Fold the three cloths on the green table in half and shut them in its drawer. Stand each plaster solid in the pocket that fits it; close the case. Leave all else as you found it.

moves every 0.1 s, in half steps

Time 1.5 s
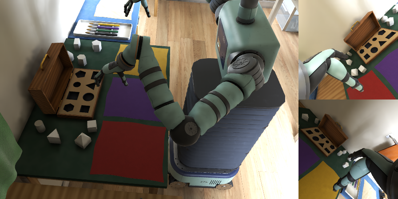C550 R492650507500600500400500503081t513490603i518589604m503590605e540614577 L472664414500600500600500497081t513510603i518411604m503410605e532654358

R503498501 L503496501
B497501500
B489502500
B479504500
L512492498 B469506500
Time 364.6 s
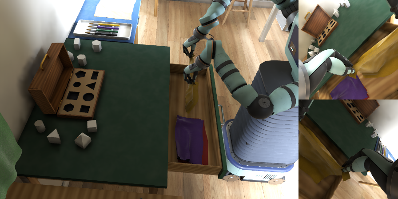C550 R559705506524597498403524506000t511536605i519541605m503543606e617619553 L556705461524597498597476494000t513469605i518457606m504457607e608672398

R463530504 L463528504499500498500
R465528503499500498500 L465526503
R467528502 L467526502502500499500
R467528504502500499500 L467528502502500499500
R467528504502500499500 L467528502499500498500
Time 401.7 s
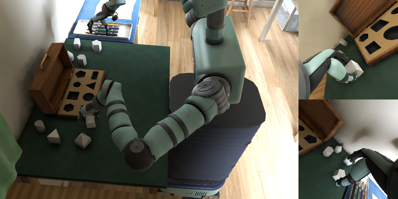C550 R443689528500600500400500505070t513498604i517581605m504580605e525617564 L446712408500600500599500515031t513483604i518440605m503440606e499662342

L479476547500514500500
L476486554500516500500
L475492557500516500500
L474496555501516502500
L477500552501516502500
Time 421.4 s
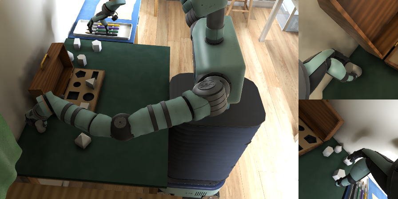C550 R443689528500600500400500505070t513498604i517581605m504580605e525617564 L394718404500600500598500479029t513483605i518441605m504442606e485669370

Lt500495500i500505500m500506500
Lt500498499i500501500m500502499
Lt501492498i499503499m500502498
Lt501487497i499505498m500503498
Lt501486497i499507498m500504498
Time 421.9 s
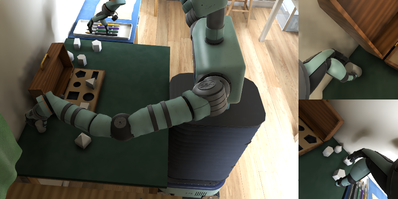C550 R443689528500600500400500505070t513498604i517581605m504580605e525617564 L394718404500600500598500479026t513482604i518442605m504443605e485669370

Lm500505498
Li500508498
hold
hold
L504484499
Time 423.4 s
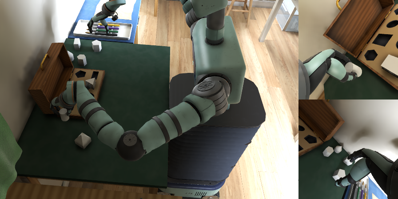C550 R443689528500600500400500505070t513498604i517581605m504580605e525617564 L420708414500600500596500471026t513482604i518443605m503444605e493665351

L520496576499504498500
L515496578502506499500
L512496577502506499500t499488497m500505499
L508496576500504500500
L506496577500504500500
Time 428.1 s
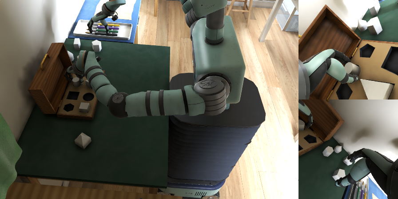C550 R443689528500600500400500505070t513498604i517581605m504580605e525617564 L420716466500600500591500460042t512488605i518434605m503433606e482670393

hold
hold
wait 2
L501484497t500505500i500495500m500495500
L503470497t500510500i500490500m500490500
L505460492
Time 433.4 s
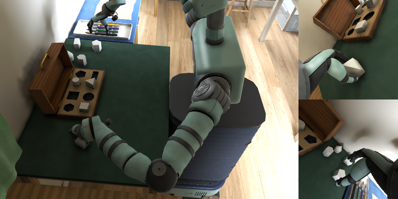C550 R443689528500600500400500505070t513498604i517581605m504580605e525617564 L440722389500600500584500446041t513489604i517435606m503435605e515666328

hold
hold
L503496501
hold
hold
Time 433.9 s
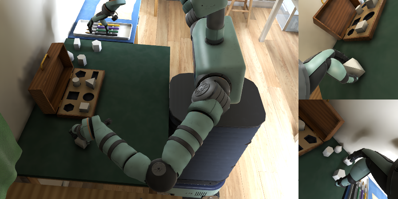C550 R443689528500600500400500505070t513498604i517581605m504580605e525617564 L440721389500600500584500446041t513489604i517435606m503435605e515666329

L503486501
L503474501
L501460502
L498452507498496501500
L491458527500490500500
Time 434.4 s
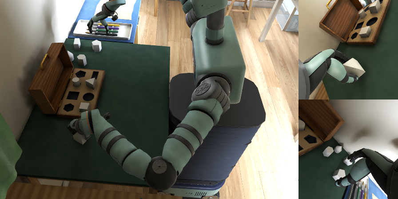C550 R443689527500600500400500505070t513498604i517581605m504580605e525617564 L439713391500600500586500449041t513489604i517435606m503435605e514663328

L483466550500486500500
L479474562500486500500
L476480565501486502500
L476486567501486502500
L479490568500486500500
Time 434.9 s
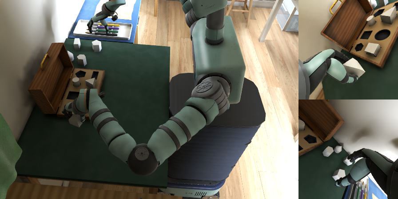C550 R443689528500600500400500505070t513498604i517581605m504580605e525617564 L432708408500600500592500461041t513489604i517435606m503435605e502664339

L476494567500486500500
L476496567499484503500
L476496567501484502500
L478498566501484502500t500486498i500510498
L478496566501484502500
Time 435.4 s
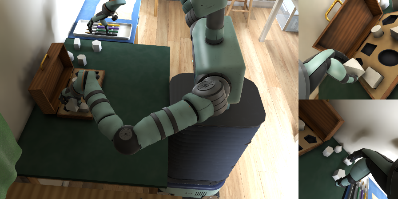C550 R443689528500600500400500505070t513498604i517581605m504580605e525617564 L425708427500600500597500475041t513489604i517435605m503435605e490667356

L481496567501484502500
L483500567501484502500
L485502566500486500500
L486504559500488500500
L491506549501490502500
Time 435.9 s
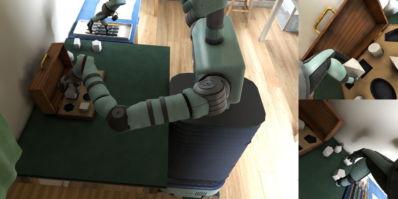C550 R443689528500600500400500505070t513498604i517581605m504580605e525617564 L420710445500600500599500489041t512489604i517435605m503435605e483667377

L496510529501492502500
L498514511501494502500
L501514504
L504512499
L503506497
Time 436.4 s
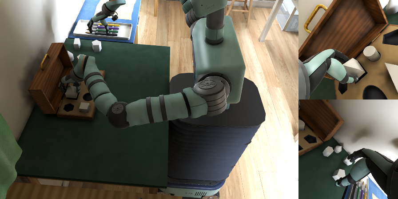C550 R443689528500600500400500505070t513498604i517581605m504580605e525617564 L419714448500600500600500492041t512489604i517435605m503435605e483670382

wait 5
L503496497
hold
hold
L503498497
L503498497498498501500
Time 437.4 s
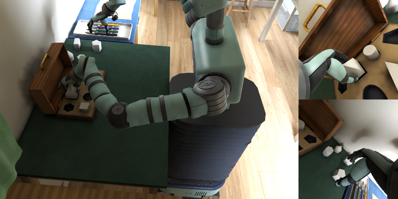C550 R443689528500600500400500505070t513498604i517581605m504580605e525617564 L419715448500600500600500492041t512489604i517435605m503435605e483670382

L504498499e498494507
L504500499500498500500
L504502499
L502502499
L501502497
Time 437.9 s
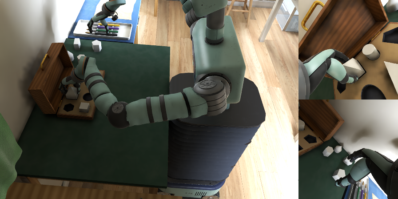C550 R443689528500600500400500505070t513498604i517581605m504580605e525617564 L419716448500600500600500494041t512489604i517435605m503435605e483670382

L503504497
L503506497
L502506499
L502508499
L503508497
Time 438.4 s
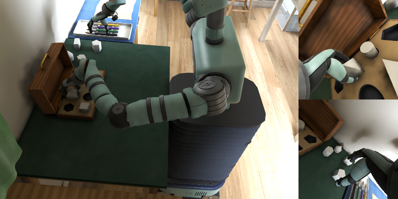C550 R443689528500600500400500505070t513498604i517581605m504580605e525617564 L419719448500600499600500494041t512489604i517435605m503435605e483671383

hold
hold
hold
L502496499t500493500i500505500m500502500
Lt501500500i500501500m500501500
Lt500501500i500499500m500499500
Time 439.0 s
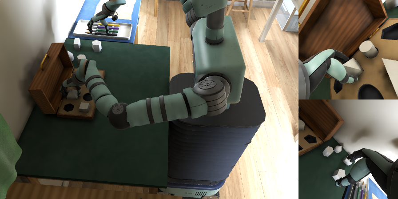C550 R443689528500600500400500505070t513498604i517581605m504580605e525617564 L419719448500600500600500494043t512490605i518435606m503434605e483672383

Lt500501500i500498500m500498500
Lt500501500i500497500m500497500
Lt500502500i500497500m500497500
Lt500505500i500494500m500495500
Lt500503500m500495500
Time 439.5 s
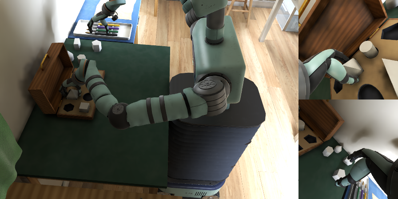C550 R443689528500600500400500505070t513498604i517581605m504580605e525617564 L419719448500600500600500494050t512493605i518431606m503431605e483671383

hold
hold
hold
hold
R499498496500502500500t500507500i500496500m500495500 L503486497
R493500494500504500500 L503472497
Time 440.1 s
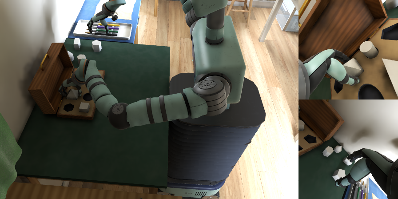C550 R442689528500600500400500506068t513499604i517580605m504580605e524617564 L419718448499600499600501494055t512494605i518427606m503427605e483671382

R488502490500506500500t500507500i500496500m500495500 L501458497
R481504484500510500500i500496500m500495500 L503450497
R471510475501516502500i500496500 L509448484
R462516468501522502500t500508500i500496500 L515452466
R459520464500524500500t500501500i500499500 L524460446
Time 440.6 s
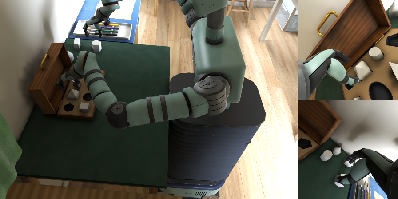C550 R435692523500600500402500519054t513507604i517573605m504573605e515618557 L421706444499600500600501494055t512494605i518427606m503427605e483665378

R460522464500522500500i500499500 L531466430
R466522466501522502500 L537472424
R470520473501522502500 L542474424e526480422
R474520478501516502500 L547476422501500497500
R478518481501510502500 L554478422
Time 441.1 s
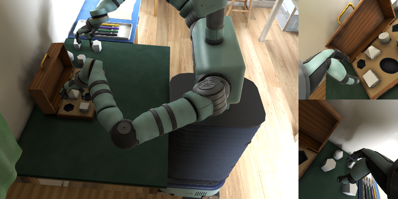C550 R425699514500600500408500538053t513507604i517573605m504572605e502622544 L431699424499600500600501493055t512494605i518427606m503427605e489661356

R480518482501508502500 L558480422499500498500
R484514485500508500500 L561482423
R485514489500508500500 L564484426
R487514488499506503500 L566486427
R492516490499506503500 L566486432
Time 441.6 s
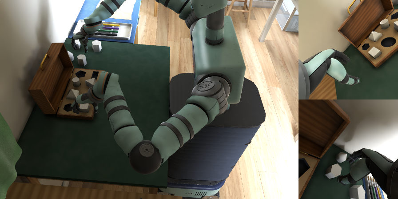C550 R420704510500600500411500545053t513507604i517573605m504572605e497626537 L448695403499600500600501493055t512494605i518427606m503427605e505654334

R496518495500506500500 L564486439
R497518497500506500500 L555488449
R500518500501506502500 L546488459
R501520502 L538488466
R501522502500500500500 L534488472
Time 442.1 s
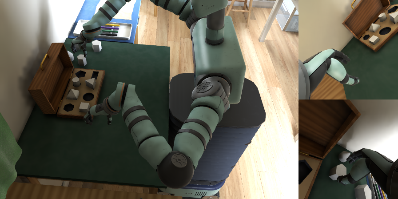C550 R418711509500600500413500549053t513507604i517573605m504572605e494630534 L462692390499600500600501493055t512494605i518427606m503427605e523645323

R503526501 L535490474
R503528501 L534488476
R503524501 L527490481
R503516501 L520492486
R503508501 L512494493
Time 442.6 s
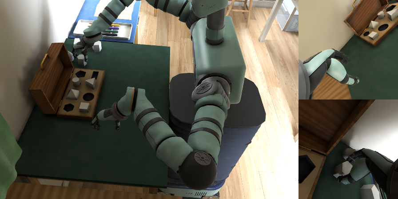C550 R418718509500600500413500549053t513507604i517573605m504572605e493635533 L469690384500600500600500493055t512494605i518427606m503427605e534638320

hold
R503498501 L503498501
hold
hold
hold
R503496503 L501496504
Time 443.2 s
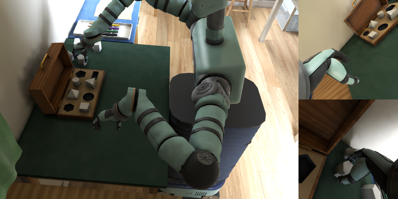C550 R418718509500600500413500549053t513507604i517573605m504572605e493635533 L470690383500600500600500493055t512494605i518427606m503427605e535637320

hold
hold
R501496502
hold
hold
Rt500506500i500495500m500495500
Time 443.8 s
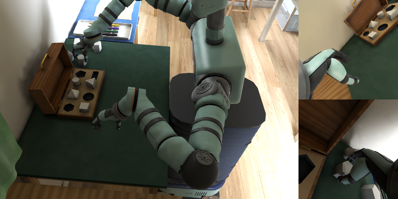C550 R418718509500600500413500549053t513507604i517573605m504572605e493635534 L470690384500600500600500493055t512494605i518427606m503427605e535637320

hold
Rm500495500
Rt500504500i500495500m500495500
Rt500504500i500495500m500495500
Ri500495500m500495500
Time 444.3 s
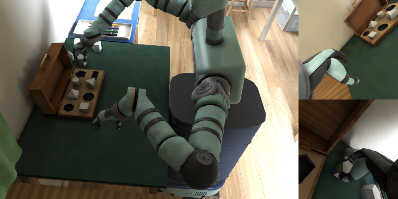C550 R418718509500600500413500549038t513513604i517565605m504564605e493635534 L470690384500600500600500493055t512494605i518427606m503427605e535637320

Rt500499500i500495500m500495500
Ri500495500m499500500
Rt500502500i500499500m499500500
Rt500509499i500497499m500499499
Rt501515498i500495499m500496499
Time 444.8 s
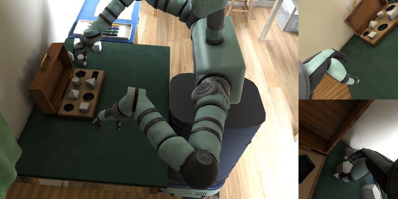C550 R418718509500600500413500549036t513514604i517562605m503563605e493635534 L470690384500600500600500493055t512494605i518427606m503427605e535637320

Rt501515498i500492498
Rt501514498i500491498m500495499
Ri500490498m500494499
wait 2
R503484501
R504470500
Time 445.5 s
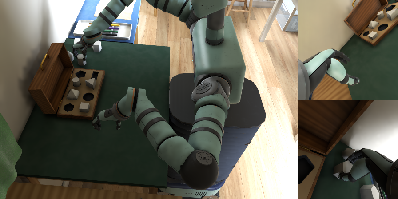C550 R418716509500600500413500549034t513515604i518562605m503562605e493634534 L469690384500600500600500493055t512494605i518427606m503427605e535637320

R506456498500498500500
R509448490500496500500
R518450469500494500500
R527458449500492500500
R530468437500490500500
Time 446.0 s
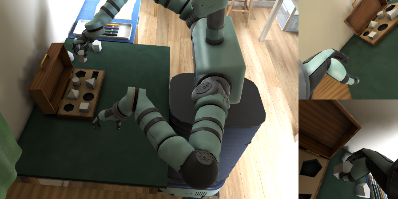C550 R423705501500600500410500544034t513515604i518561605m503562605e495626533 L470690384500600500600500493055t512494605i518427606m503427605e535637320

R525474432500490500500
R517480427500490500500
R512484425500488500500
R507486424499488498500
R506488425497488499500
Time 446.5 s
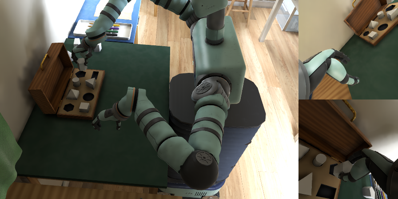C550 R426701480500600500406500534034t513515604i518561605m503562605e493622523 L470690384500600500600500493055t512494605i518427606m503427605e535638320

R506490425498488501500
R503492424500488500500
R501494425500488500500
R499496423498488501500
R495498425498488501500
